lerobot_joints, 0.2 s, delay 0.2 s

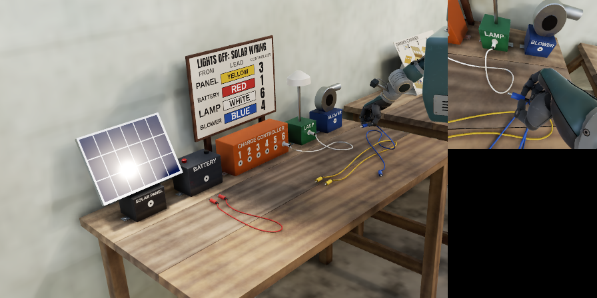R joints 25 95 -66 106 45 -21 89, 418 -448 86, 10 35 -93, 81 -57 -12, 1, tips 18 35 106, 19 57 108, 7 45 64, -10 42 57, -22 42 52. Torso joints 772. Base. Camera -142 1358 770, 53 -76 -37, -84 -54 -8
{"j1.pos": 25.3, "j2.pos": 94.6, "j3.pos": -65.8, "j4.pos": 105.5, "j5.pos": 45.1, "j6.pos": -20.8, "j7.pos": 89.2, "grip.pos": 1, "thumb_x.pos": 18.0, "thumb_y.pos": 34.6, "thumb_z.pos": 105.5, "index_x.pos": 19.1, "index_y.pos": 57.1, "index_z.pos": 107.8, "middle_x.pos": 6.7, "middle_y.pos": 45.0, "middle_z.pos": 64.4, "ring_x.pos": -9.8, "ring_y.pos": 42.4, "ring_z.pos": 57.1, "little_x.pos": -21.8, "little_y.pos": 41.8, "little_z.pos": 52.2, "t1.pos": 772.5, "forward.pos": 0.0, "left.pos": 0.0, "turn_left.pos": 0.0}

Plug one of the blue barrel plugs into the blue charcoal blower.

{"j1.pos": 29.8, "j2.pos": 85.6, "j3.pos": -63.2, "j4.pos": 97.1, "j5.pos": 40.3, "j6.pos": -40.6, "j7.pos": 112.7, "grip.pos": 0, "thumb_x.pos": 18.9, "thumb_y.pos": 41.3, "thumb_z.pos": 102.9, "index_x.pos": 19.7, "index_y.pos": 50.6, "index_z.pos": 104.7, "middle_x.pos": 6.7, "middle_y.pos": 45.0, "middle_z.pos": 63.0, "ring_x.pos": -9.8, "ring_y.pos": 43.0, "ring_z.pos": 56.5, "little_x.pos": -21.8, "little_y.pos": 41.8, "little_z.pos": 51.0, "t1.pos": 772.5, "forward.pos": 0.2, "left.pos": -0.1, "turn_left.pos": 0.0}
